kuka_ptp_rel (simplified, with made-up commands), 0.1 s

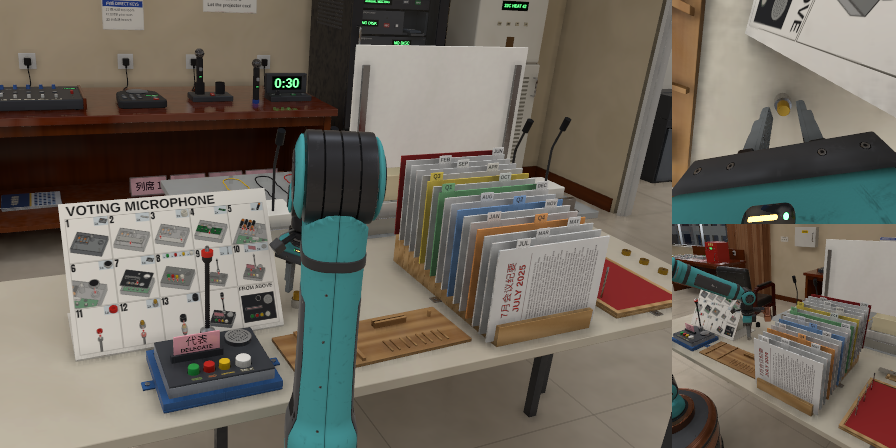R joints 0 -6 123 4 61 30, 564 9 42, 3 6 -100, 53 85 7, 34. Base. Camera -781 103 737, 92 -12 -37, -10 -99 7

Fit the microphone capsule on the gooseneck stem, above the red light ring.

PTP_REL {A1 0.02, A2 0.26, A3 0.44, A4 0.03, A5 -0.71, A6 -0.07}
